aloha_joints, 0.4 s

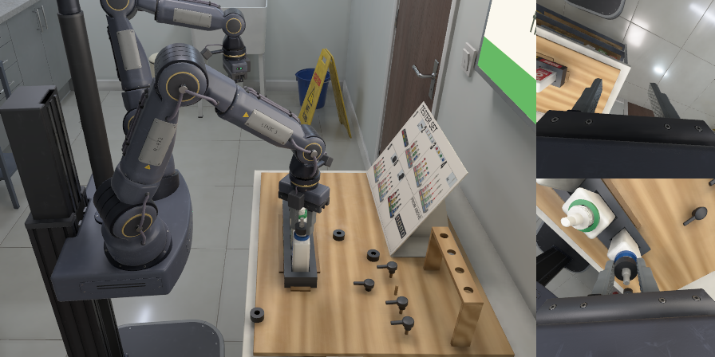R joints -29 30 -26 101 -9 54 141, 456 -172 166, 0 0 -100, 77 -63 0, 31. L joints -9 -8 -15 109 -22 78 12, 320 329 295, 0 0 -100, -23 97 0, 67. Torso joints 540. Base. Camera 292 -1119 907, 7 84 -53, 100 -9 0
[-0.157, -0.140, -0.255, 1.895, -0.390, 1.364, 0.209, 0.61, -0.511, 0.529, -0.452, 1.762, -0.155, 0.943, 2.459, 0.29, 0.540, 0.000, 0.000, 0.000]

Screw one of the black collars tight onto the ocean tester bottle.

[-0.157, -0.140, -0.255, 1.895, -0.390, 1.364, 0.209, 0.61, -0.509, 0.532, -0.452, 1.758, -0.155, 0.944, 2.457, 0.39, 0.540, 0.000, 0.000, 0.000]
